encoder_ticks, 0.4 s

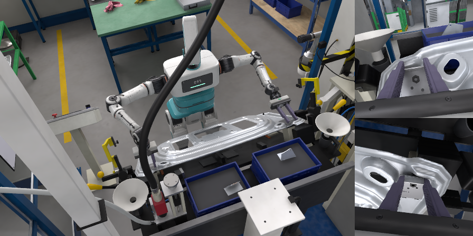R joints 118 69 -116 92 97 -84 22, 482 -434 126, 11 0 -99, -1 -100 0, 43. L joints 129 121 -146 120 -22 -10 86, 491 477 129, 99 0 -16, 0 -100 -1, 43. Torso joints 330. Base. Camera 1440 -454 1492, -67 15 -73, 32 94 -10
3388,2831,727,3100,3155,1092,2296,43,3512,3428,385,3413,1798,1932,3021,43,330,0,0,2048

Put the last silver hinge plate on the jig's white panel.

3382,2833,724,3102,3152,1101,2296,33,3480,3402,385,3405,1608,1924,3226,33,329,0,0,2048
